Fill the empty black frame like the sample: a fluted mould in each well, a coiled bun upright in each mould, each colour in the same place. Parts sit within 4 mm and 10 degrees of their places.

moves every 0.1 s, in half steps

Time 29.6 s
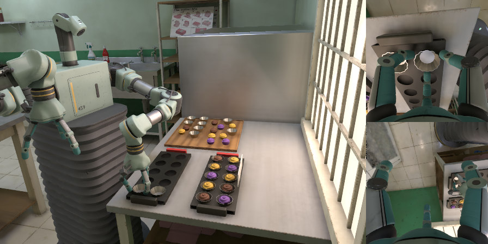C520 R399586439500600500582500558142t500418647i571541647m429541647e337546412 L451647473500600500401500485059t500538647i532481647m467481647e481585536

hold
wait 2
L500486502
L499470504t500503500i502499500m498498500
L500446508
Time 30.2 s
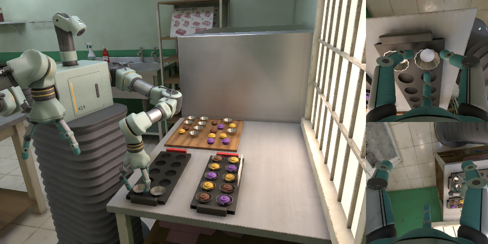C520 R399586439500600500582500558142t500418647i571541647m429541647e337546412 L451645473500600500401500485062t500540647i534480647m466480647e481584536

L506432520500498500500i502499500
L522434550500492500500e535466536
L536450581500488500500e551480568
L548472609500486500500e560496595
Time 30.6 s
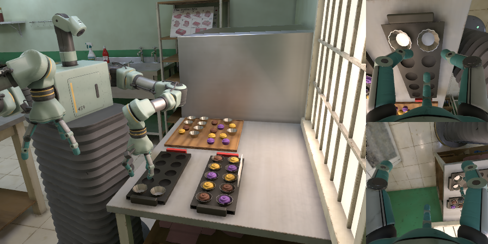C520 R398586439500600500582500558142t500418647i571541647m429541647e337546412 L455635482500600500402500480065t500541647i535480647m465479647e487578542

L553486618500486500500e557502606
L554496620502486500500e551506613
L553498618502486500500e543504614
L551498617502486500500e538504621
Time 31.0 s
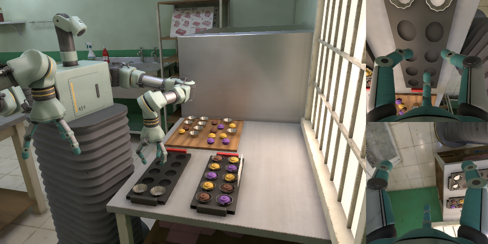C520 R399586439500600500582500558142t500418647i571541647m429541647e337546412 L465634503500600500404500472065t500541647i535480647m465479647e497578562

L551498617500486500500
L552498620500486500500
L553498618500488500500
L553498618502488500500
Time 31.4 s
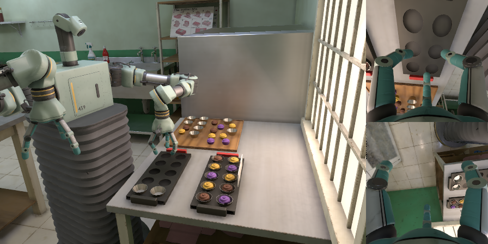C520 R399586439500600500582500558142t500418647i571541647m429541647e337546412 L474634524500600499407500464065t500541647i535480647m465479647e501578586

L553498618502486500500
L553498618502486500500
L553498618500486500500e479490635
L553498618500486500500e470494633
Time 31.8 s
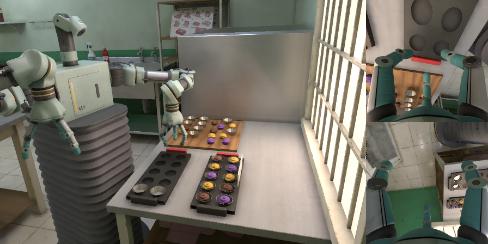C520 R399586439500600500582500558142t500418647i571541647m429541647e337546412 L484634544500600500410500456065t500541647i535480647m465479647e500576610

L553498618500486500500e462488629
L553498618500486500500
L551498617500486500500
L553498618500486500500
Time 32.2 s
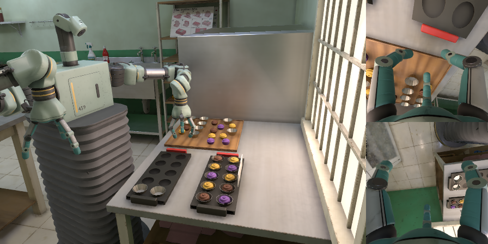C520 R399586439500600500582500558142t500418647i571541647m429541647e337546412 L493634565500600500414499448065t500541647i535480647m465479647e492573633

L551498617502486500500
L553498616502486498500
L551500613500486498500
L546506600500488498500
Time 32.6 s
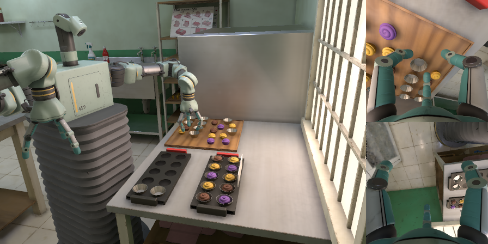C520 R399586439500600500582500558142t500418647i571541647m429541647e337546412 L503634586500600500419500441065t500541647i535480647m465479647e481569650

L535512585500490500500
L524516558
L515516536500496500500
hold
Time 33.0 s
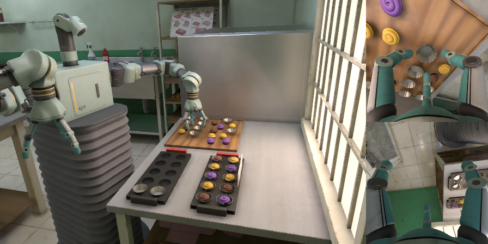C520 R399586439500600500582500558142t500418647i571541647m429541647e337546412 L508637596500600500421500438065t500541647i535480647m465479647e475567657

hold
L498498502
hold
hold
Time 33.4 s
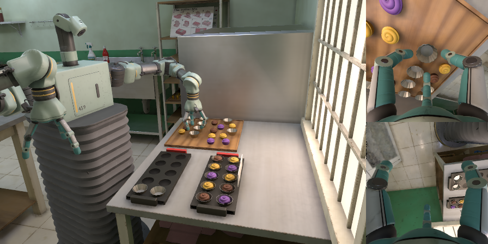C520 R399586439500600500582500558142t500418647i571541647m429541647e337546412 L508637596500600500422500438065t500541647i535480647m465479647e474567658

hold
hold
L498498498
hold
hold
L498496500
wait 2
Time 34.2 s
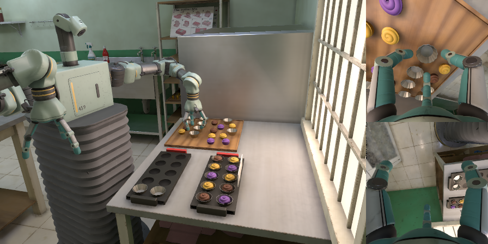C520 R399586439500600500582500558142t500418647i571541647m429541647e337546412 L508637596500600500422500438065t500541647i535480647m465479647e475567657

L498512500
L498526500
L498538500
L498540502
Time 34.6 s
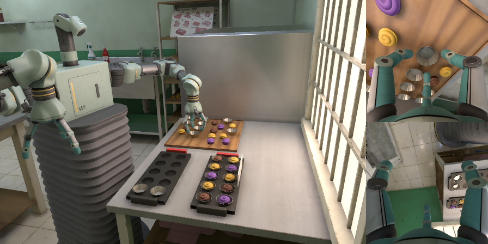C520 R399586439500600500582500558142t500418647i571541647m429541647e337546412 L508641596500600500422500438065t500541647i535480647m465479647e475568657

L498532502
L498520502
L498508500
hold
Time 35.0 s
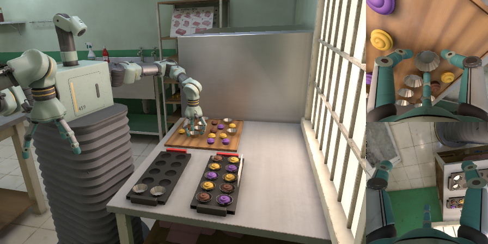C520 R399586439500600500582500558142t500418647i571541647m429541647e337546412 L508646596500600500422500438065t500541647i535480647m465479647e476569656

L498498500
Lt500495500i496502500m503502500
Li496503500m504503500
Lt500495500i496503500m504503500
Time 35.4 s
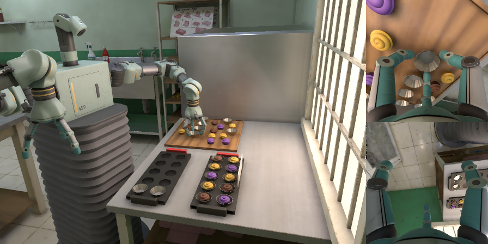C520 R399586439500600500582500558142t500418647i571541647m429541647e337546412 L508646596500600500422500438058t500537647i532482647m467481647e476570656

Lt500495500i496503500m504503500
Lt500495500i495502500m504502500
Lt500497499i497502499m503502499
Lt500496498i494503498m506503498
hold
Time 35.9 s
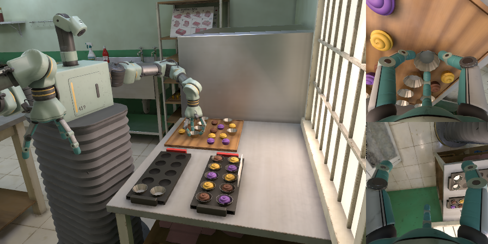C520 R399586439500600500582500558142t500418647i571541647m429541647e337546412 L508646596500600500422500438054t500535647i530482647m469482647e476569656

hold
hold
L498484502
L498470500
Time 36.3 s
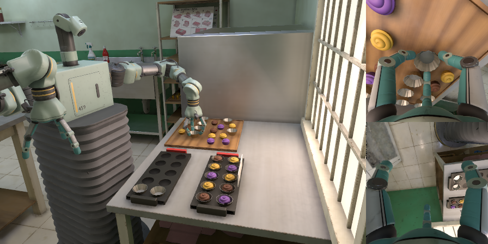C520 R399586439500600500582500558142t500418647i571541647m429541647e337546412 L508645596500600500422500438054t500535646i530483646m469482646e476569656

L496448491
L491436474
L480440441
L471456408
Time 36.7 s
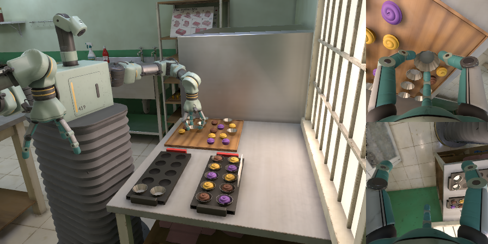C520 R399586439500600500582500558142t500418647i571541647m429541647e337546412 L506635590500600500422500438054t500535646i530483646m469482646e477568655

L462478383
L461490375
L459496375
L459498377
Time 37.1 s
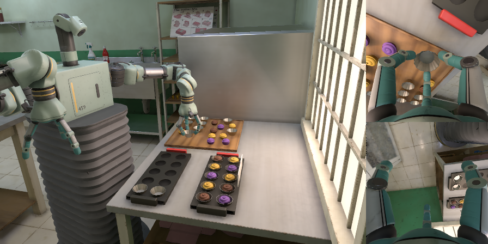C520 R399586439500600500582500558142t500418647i571541647m429541647e337546412 L499634568500600500422500438054t500535646i530483646m469482646e489572640

L459498377
L459498377
L459498377
L459498377
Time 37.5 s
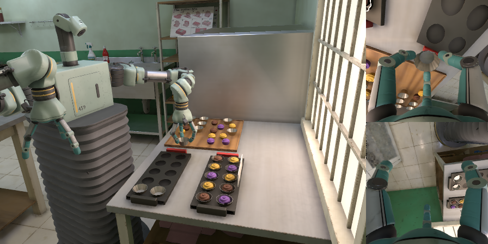C520 R399586439500600500582500558142t500418647i571541647m429541647e337546412 L492634545500600500422500438054t500535646i530483646m469482646e498576618

L461498377
L461496377
L461498377
L459498377
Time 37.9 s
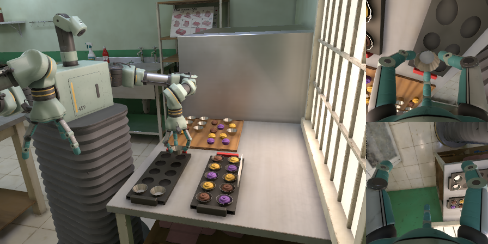C520 R399586439500600500582500558142t500418647i571541647m429541647e337546412 L485634523500600501422500438054t500535646i530483646m469482646e502578594

L461498377
L460496379
L460498379
L460500381
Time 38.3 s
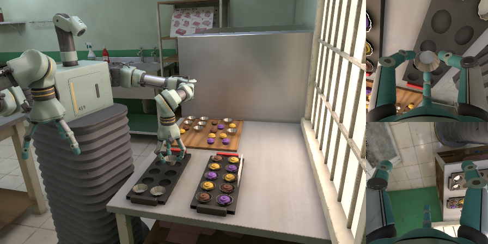C520 R399586439500600500582500558142t500418647i571541647m429541647e337546412 L478634501500600501422500438054t500535646i530483646m469482646e499578571

L465506394
L471510414
L482516443e472516441
L489516467e479520463
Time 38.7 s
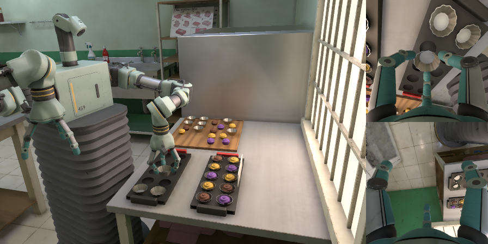C520 R399586439500600500582500558142t500418647i571541647m429541647e337546412 L474636485500600501422500438054t500535646i530483646m469482646e493579554

L495512487
hold
hold
hold
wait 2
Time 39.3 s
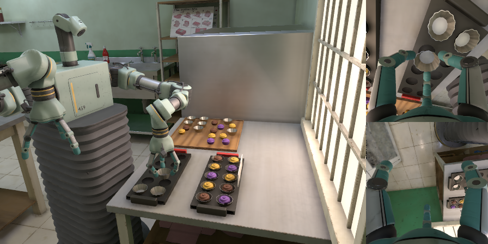C520 R399586439500600500582500558142t500418647i571541647m429541647e337546412 L473638484500600500422500438054t500535646i530483646m469482646e492581552

hold
L501496506
hold
hold
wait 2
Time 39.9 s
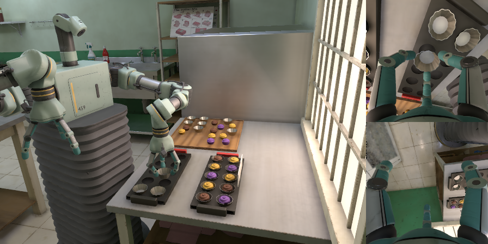C520 R399586439500600500582500558142t500418647i571541647m429541647e337546412 L473638485500600500422500438054t500535646i530483646m469482646e492581553

L500514502
L497528503500498500500
L497544503
L499544504
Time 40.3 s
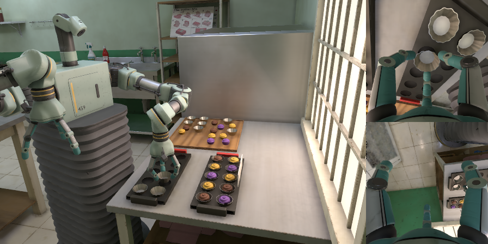C520 R399586439500600500582500558142t500418647i571541647m429541647e337546412 L473643485500600500422500437054t500535646i530483646m469482646e492584553

L499536504
L500524502t500497500i496503499m504502499
Lt500499500i499501500m502501500
Lt500501500i501500500m499500500
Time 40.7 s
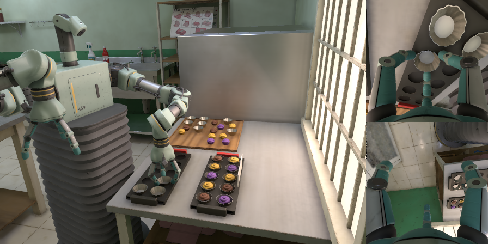C520 R399586439500600500582500558142t500418647i571541647m429541647e337546412 L473647485500600500422500437056t500536647i531482647m468482647e491587553

Lt500502500i502499500m498499500
Lt500502500i502498500m498499500
hold
Lt500501500i501499500
Lt500501500
Lt500501500i501500500
Lt500501500
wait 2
L499486504
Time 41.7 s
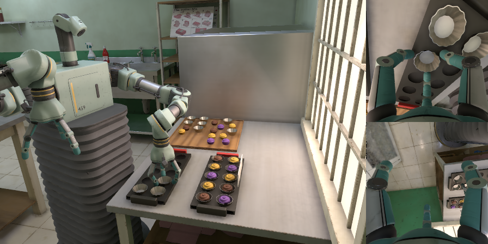C520 R399586439500600500582500558142t500418647i571541647m429541647e337546412 L473647485500600500422500437060t500538647i533481647m467481647e491587553

L499470504t500503500i502499500m498498500
L502446509500498500500
L504432519500496500500t500502500i502499500m498499500
L515434552500490500500e526468542
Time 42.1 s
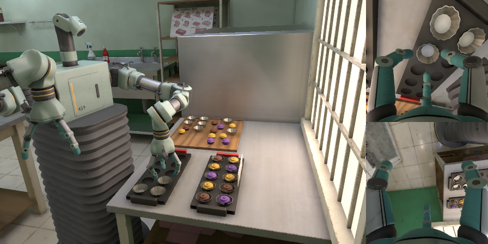C520 R399586439500600500582500558142t500418647i571541647m429541647e337546412 L474639486500600500423500436065t500541647i535480647m465480647e492582554

L524450587500484500500e535480577
L537472614500480500500e537496604
L539486623500480500500e533502615
L538496627500480500500
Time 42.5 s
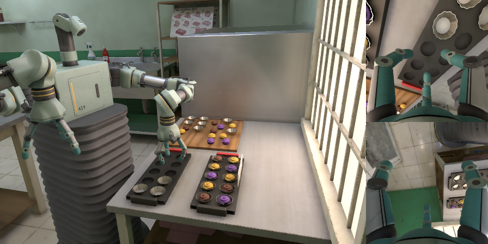C520 R399586439500600500582500558142t500418647i571541647m429541647e337546412 L480634505500600500431500428065t500541647i535480647m465480647e499580570

L537498624500480500500
L537498624502480500500
L537498622502480500500
L537498622502480500500
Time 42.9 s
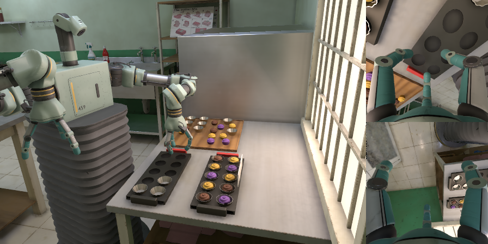C520 R399586439500600500582500558142t500418647i571541647m429541647e337546412 L487634527500600500441500420065t500541647i535480647m465480647e501580593

L537498624500480500500
L537498624500480500500e479496628
L537498624500480500500e471494627
L537498622502480500500e464492619
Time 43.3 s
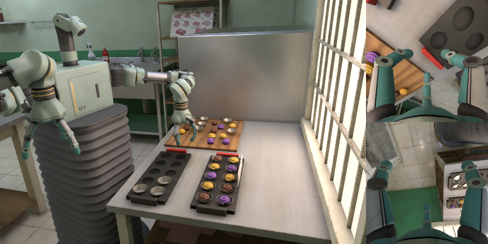C520 R399586439500600500582500558142t500418647i571541647m429541647e337546412 L494634549500600500451500413065t500541647i535480647m465480647e498579617

L539496623502480500500
L537496622500480500500
L537498622500480500500
L537498622500480500500
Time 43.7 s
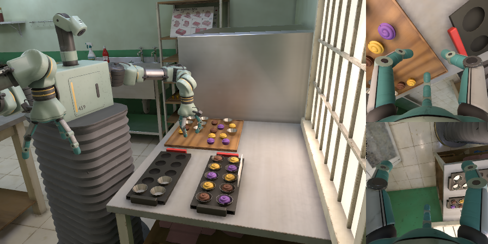C520 R399586439500600500582500558142t500418647i571541647m429541647e337546412 L501634571500600500462500407065t500541647i535480647m465480647e489575638

L537498622502480500500
L537498622500480500500
L537498622500480498500
L537498622500478500500
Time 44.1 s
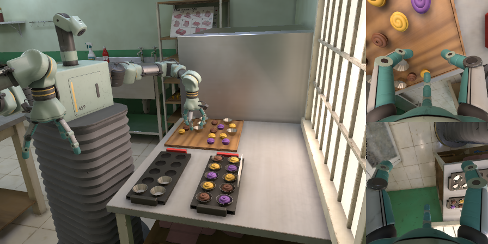C520 R399586439500600500582500558142t500418647i571541647m429541647e337546412 L508634593500600500474500403065t500541647i535480647m465480647e478569654

L536500620500480500500
L532506607500482500500
L526512587500486498500
L518516561502490498500
